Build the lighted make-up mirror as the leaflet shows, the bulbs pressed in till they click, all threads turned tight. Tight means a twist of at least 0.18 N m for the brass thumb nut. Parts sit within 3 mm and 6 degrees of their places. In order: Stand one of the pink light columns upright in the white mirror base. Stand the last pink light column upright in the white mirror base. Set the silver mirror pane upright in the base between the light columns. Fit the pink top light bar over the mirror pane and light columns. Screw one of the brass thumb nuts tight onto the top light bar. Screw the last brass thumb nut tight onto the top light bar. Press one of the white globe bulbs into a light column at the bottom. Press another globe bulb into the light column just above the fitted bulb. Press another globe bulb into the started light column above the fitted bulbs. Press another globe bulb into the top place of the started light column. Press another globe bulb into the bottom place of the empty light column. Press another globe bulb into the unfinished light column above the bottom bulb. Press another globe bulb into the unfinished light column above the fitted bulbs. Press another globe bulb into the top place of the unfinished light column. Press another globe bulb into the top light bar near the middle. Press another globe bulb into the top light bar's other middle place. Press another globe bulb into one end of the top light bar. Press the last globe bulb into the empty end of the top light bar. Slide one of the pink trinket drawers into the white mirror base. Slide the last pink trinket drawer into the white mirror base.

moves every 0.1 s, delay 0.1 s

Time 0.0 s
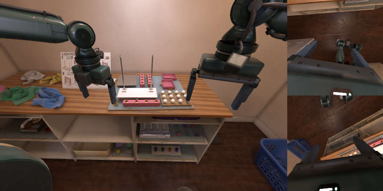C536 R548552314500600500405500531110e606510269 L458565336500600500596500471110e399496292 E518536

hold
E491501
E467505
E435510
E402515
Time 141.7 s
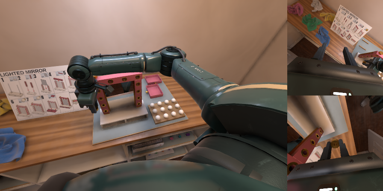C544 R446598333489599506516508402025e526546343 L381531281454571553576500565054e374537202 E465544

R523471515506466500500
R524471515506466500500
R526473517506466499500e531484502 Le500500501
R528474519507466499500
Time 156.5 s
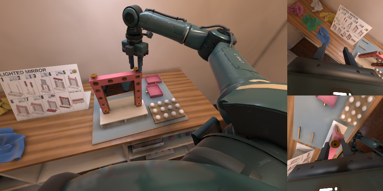C544 R491574374501600500588499452037e558533345 L381531281454571553576500565054e374537202 E465544

R500500500500441501500
R500500500500441500500
R500500500500442500485e500499500
R500500500500442500500
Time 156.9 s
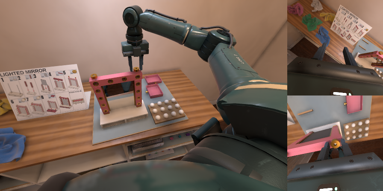C544 R491574374501600500592500538037e558534345 L381531281454571553576500565054e374537202 E465544

R500500500501447500500
hold
R499500500500502500500
R500500500499530500496e502497499
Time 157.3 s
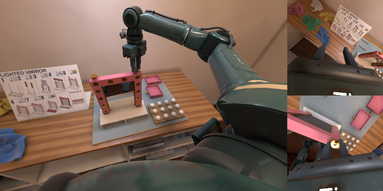C544 R491574374501600500558499581025e558534345 L381532281454571553576500565054e374538202 E465544

R500500500500549500500
R499500500500557500500
R499500500500558500500
R499500500500559500500e499498500
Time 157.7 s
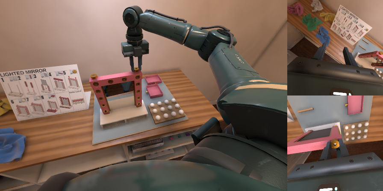C544 R491574374501600500597499523025e558534345 L381531281454571553576500565054e373537202 E465544

R500500500500559500500
R500500500500559500500
R500500500500558500500
R499500500500559500500e500499500
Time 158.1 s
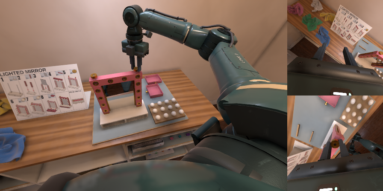C544 R491574374501600500579499439025e558533345 L381530281454571553576500565054e374537202 E465544

R499500500500559500500
R499500500500558500500
R500500500500558500500e500498500
R500500500500559500500
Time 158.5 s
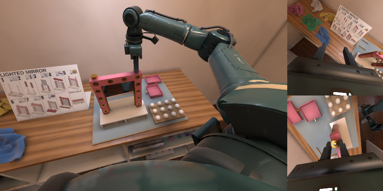C544 R491574374501600500503500400025e558534345 L381531281454571553576500565054e373537202 E465544

R500500500500559500500
R500500500500558500500
R499500500500559500500e499497500
R499500500500559500500
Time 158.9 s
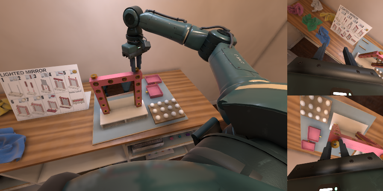C544 R491574374501600500425501434025e558534345 L381531281454571553576500565054e374537202 E465544

R500500500500559500500
R500500500500558500500
R500500500500558500500e500498500
R499500500500558500500
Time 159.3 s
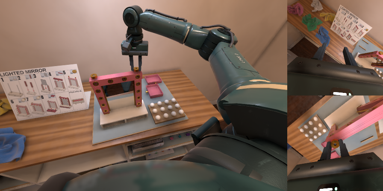C544 R491574374501600500401501516025e558533345 L381531281454571553576500565054e374537202 E465544

R499500500500559500500
R500500500500559500500
R500500500500559500500e500497500
R500500500500558500500
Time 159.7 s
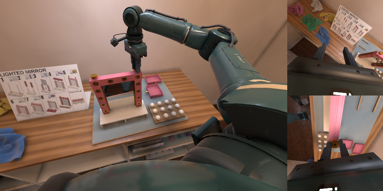C544 R491574374501600500450500587025e558533345 L381531281454571553576500565054e374537202 E465544

R499500500500553500512
hold
R500500500500498500500
R501500500500470500500
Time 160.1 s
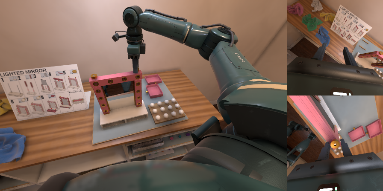C544 R491574374501600500504500600037e558532345 L381531281454571553576500565054e374537202 E465544

R500500500500451500500e500500500
R500500500500443500500
R500500500500442500500e500499500
R500501500500441500500
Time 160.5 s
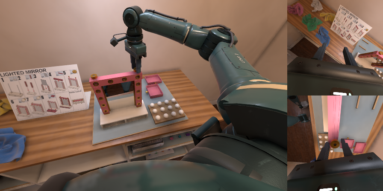C544 R491574374501600500437500578037e558533345 L381531281454571553576500565054e374537202 E465544

R500500500500441500500
R500500500500442500500e500500500
R500500500500442500500
R500500500500442500500
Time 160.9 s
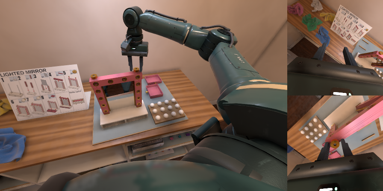C544 R491575374501600500400501501037e558533345 L381531281454571553576500565054e374538202 E465544

R500500500500441500500e499498500
R500500500500441500500
R500499500500442500500
R500500500500442500500
